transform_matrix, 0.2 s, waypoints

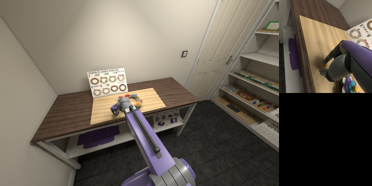R 627 130 45, 0 0 -100, 77 64 0, 0, tips 15 38 122, 15 64 122, 6 35 82, -8 30 74, -18 32 66. Base. Camera 35 138 735, 72 -30 -62, -38 -92 0
matrix: -0.641 0.768 0.004 0.627 0.768 0.641 0.001 0.130 -0.002 0.004 -1.000 0.045; gripper: 0.000; thumb: 0.015 0.038 0.122; index: 0.015 0.064 0.122; middle: 0.006 0.035 0.082; ring: -0.008 0.030 0.074; little: -0.018 0.032 0.066
base: 0.000 0.000 0.000

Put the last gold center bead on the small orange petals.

matrix: -0.634 0.773 0.002 0.629 0.773 0.634 0.000 0.111 -0.001 0.002 -1.000 0.072; thumb: 0.015 0.041 0.121; index: 0.015 0.062 0.122; middle: 0.006 0.034 0.081; ring: -0.009 0.030 0.073; little: -0.017 0.032 0.067
